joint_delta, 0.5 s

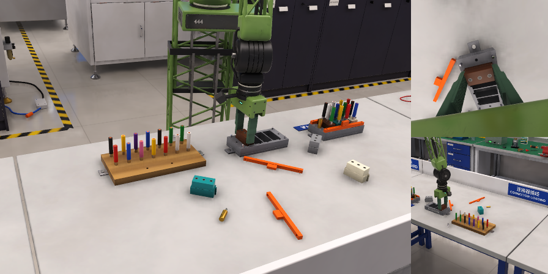R joints 1 57 110 3 14 68, 813 -16 39, 0 1 -100, -95 -30 0, 51. Torso joints 816. Base. Camera 1832 -333 583, -87 17 -46, 16 98 6

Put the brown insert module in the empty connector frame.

R500506499512498486490 B500500500
